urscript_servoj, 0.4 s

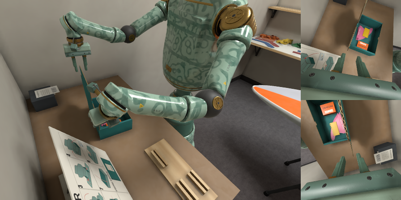R joints 60 -6 -14 55 67 -142 -23, 588 -120 1025, 1 4 -100, 100 10 2, 34. L joints 45 33 -26 76 106 -108 -25, 545 242 992, 11 -53 -84, -97 -24 2, 34. Torso joints 423. Base. Camera 585 665 1422, -36 -69 -62, -91 40 8
servoj([1.0471, -0.1032, -0.2494, 0.9657, 1.1705, -2.4787, -0.4037]) # right
rq_move(176) # right
servoj([0.7808, 0.5677, -0.4529, 1.3214, 1.8481, -1.8822, -0.4277]) # left
rq_move(177) # left
set_torso([0.423])
set_base([0.000, 0.000, 0.0000])

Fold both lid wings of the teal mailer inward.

servoj([1.0487, -0.1027, -0.2506, 0.9608, 1.1694, -2.4745, -0.4072]) # right
servoj([0.8764, 0.5010, -0.4437, 1.1045, 1.9378, -1.9606, -0.6326]) # left
set_base([0.000, 0.000, -0.0001])
